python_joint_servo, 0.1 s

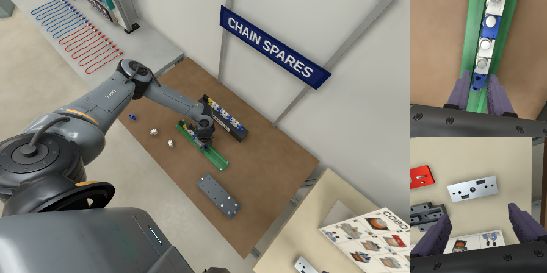R joints -59 123 1 107 -26 2 127, 340 -486 187, 0 0 -100, 0 100 0, 94. L joints 60 41 -108 87 -51 -20 43, 394 258 49, 0 0 -100, 100 2 0, 30. Torso joints 674. Base. Head 47 69. Camera 198 41 921, 25 27 -93, 73 -68 0
right.servo_j([-1.028, 2.154, 0.010, 1.862, -0.455, 0.027, 2.218])
right.gripper.move(0.094)
left.servo_j([1.045, 0.720, -1.877, 1.515, -0.888, -0.351, 0.758])
left.gripper.move(0.030)
torso.move(0.674)
base.move(0.000, 0.000, 0.000)
head.move(0.818, 1.199)

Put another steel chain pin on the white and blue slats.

left.servo_j([1.062, 0.739, -1.866, 1.558, -0.918, -0.359, 0.779])
